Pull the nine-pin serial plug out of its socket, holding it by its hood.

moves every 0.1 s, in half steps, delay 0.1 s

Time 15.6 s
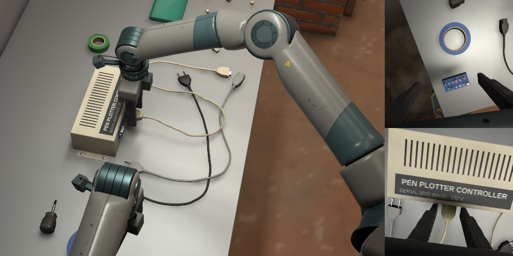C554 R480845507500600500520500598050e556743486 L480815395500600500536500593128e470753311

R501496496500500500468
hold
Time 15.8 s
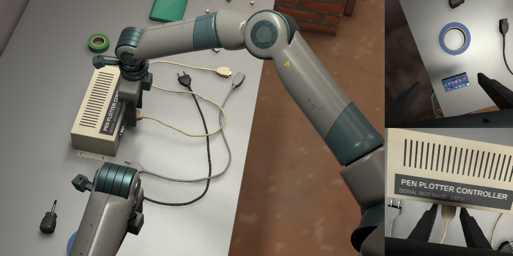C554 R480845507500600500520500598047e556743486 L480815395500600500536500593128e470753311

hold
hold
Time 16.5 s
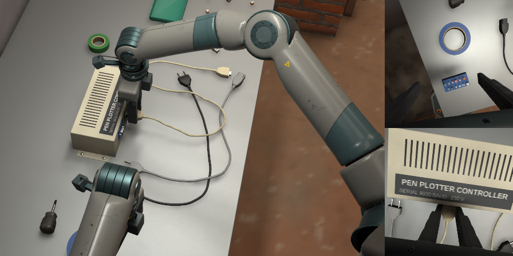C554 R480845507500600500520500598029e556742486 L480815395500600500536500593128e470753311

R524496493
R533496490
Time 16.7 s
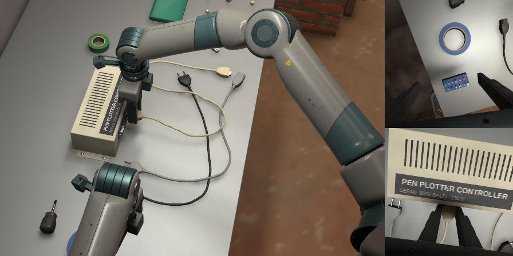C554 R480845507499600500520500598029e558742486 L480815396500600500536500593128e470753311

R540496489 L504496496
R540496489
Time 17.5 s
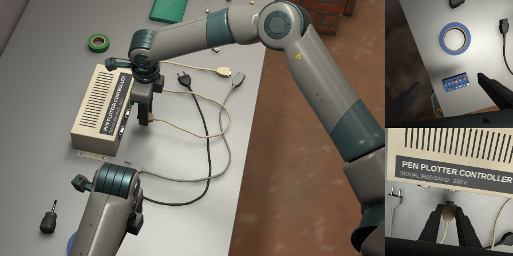C554 R487845506500600500520500598029e563739488 L480815395500600500536500593128e470754311

hold
R506504497
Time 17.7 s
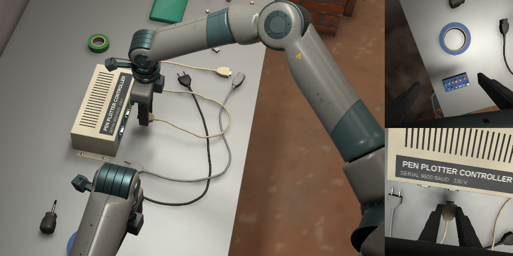C554 R488845506500600500520500598029e563739489 L480815395500600500536500593128e470753311

R507512496
R508524497
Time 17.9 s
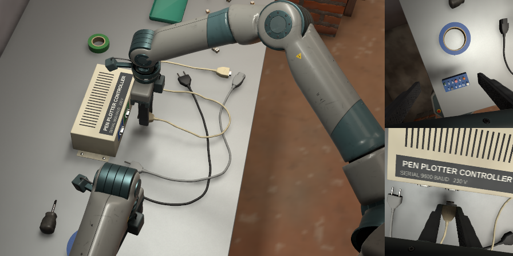C554 R488846506500600500520500598029e563739489 L480815395500600500536500593128e470753311

R507534496
R506536497
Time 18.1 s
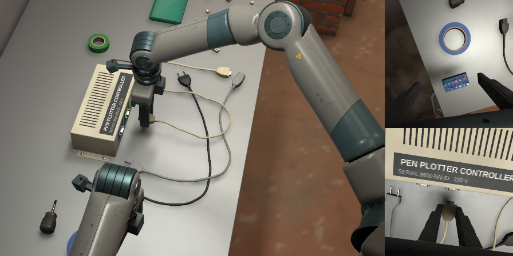C554 R488848506500600500520500598029e563740489 L480815395500600500536500593128e470753311

R503532497
R503522497 L500498497
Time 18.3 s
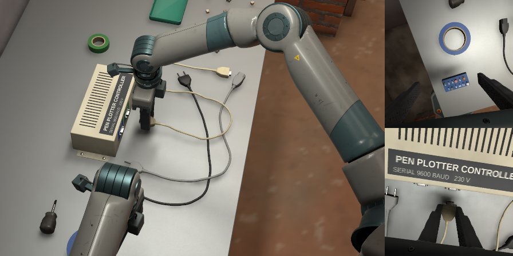C554 R489852506500600500520500598029e562742489 L480815395500600500536500593128e470753311

R501512496
R501506496
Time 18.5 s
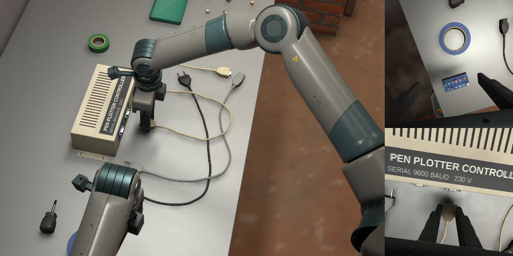C554 R489854506500600500520500598029e562743490 L480815395500600500536500593128e470753311

hold
hold
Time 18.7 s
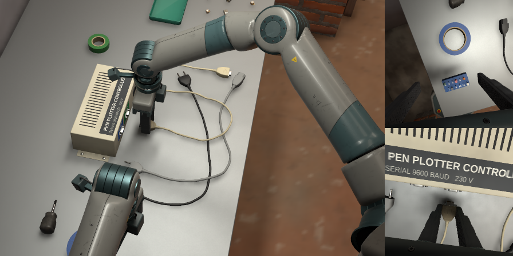C554 R489854506500600500520500598029e561743489 L480815395500600500536500593128e470753311

hold
R501498499500500500530
R501494499
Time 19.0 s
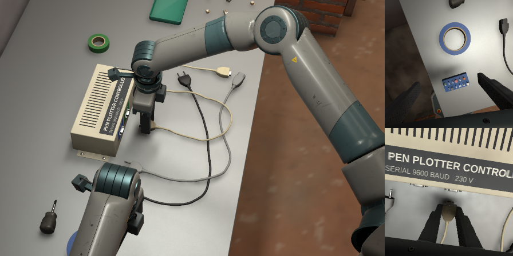C554 R489854506500600500520500598029e561743489 L480815395500600500536500593128e470753311

R503480497
R504458496
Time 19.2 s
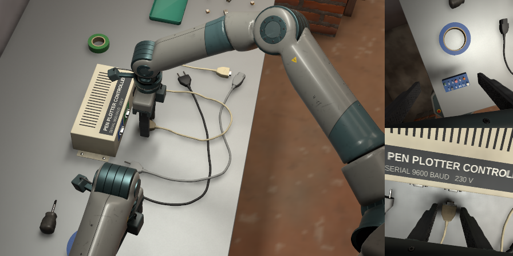C554 R489854506500600500520500598059e562743490 L480815395500600500536500593128e470754311

R508424494
R517398494
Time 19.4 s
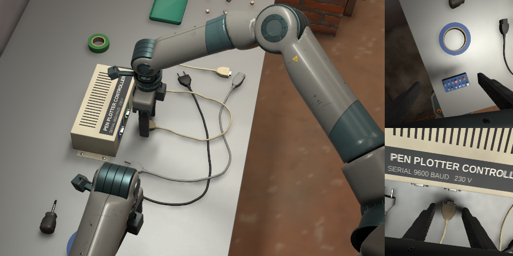C554 R489851506500600500520500598059e563740489 L480815395500600500536500593128e470753311

R527386493e538436493
R537392492e547448502
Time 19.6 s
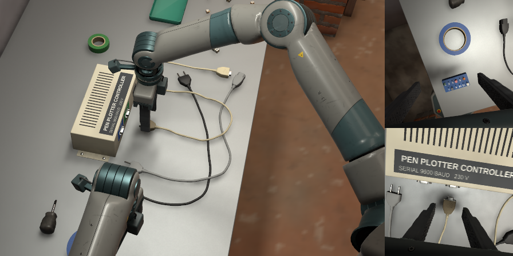C554 R490842505499600500520500598059e567734489 L480815395500600500536500593128e470753311

R535414490e545468509
R528440492e534488511
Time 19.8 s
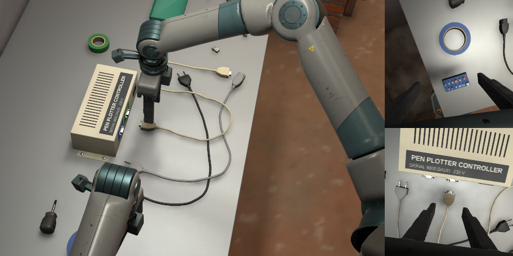C554 R493832505499600500520500598059e573730490 L480815395500600500536500593128e470754311

R517470494
R507486496
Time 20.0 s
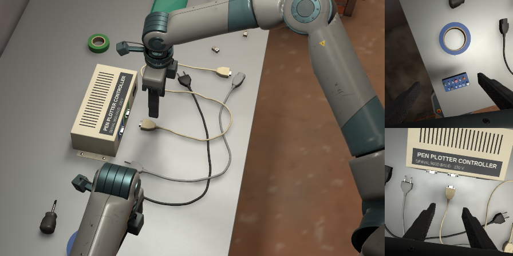C554 R496828504499600500520500598059e575729491 L480815395500600500536500593128e470754311

hold
hold
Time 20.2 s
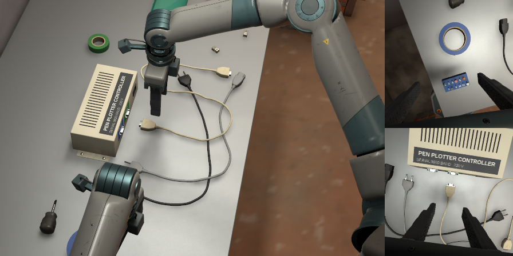C554 R496827504499600500520500598059e576729491 L480815395500600500536500593128e470754311

hold
hold
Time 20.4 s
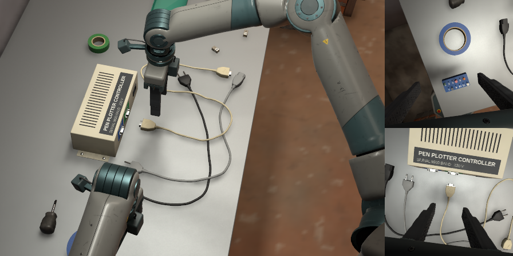C554 R496827504500600500520500598059e576729491 L480815395500600500536500593128e470754311

hold
hold
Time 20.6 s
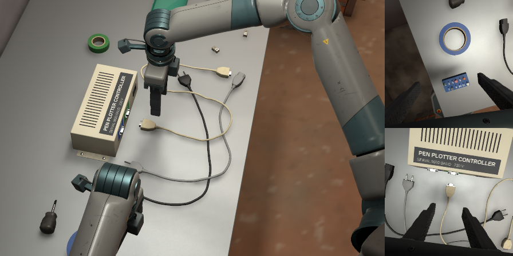C554 R496827504500600500520500598059e576729491 L480815395500600500536500593128e470754311

hold
hold
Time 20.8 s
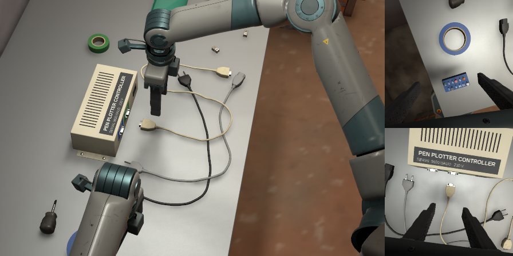C554 R496827504500600500520500598059e576729491 L480815395500600500536500593128e470754311

hold
hold
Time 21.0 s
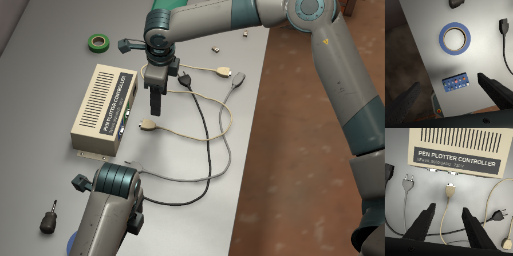C554 R496827504500600500520500598059e576729491 L480815395500600500536500593128e470754311

done
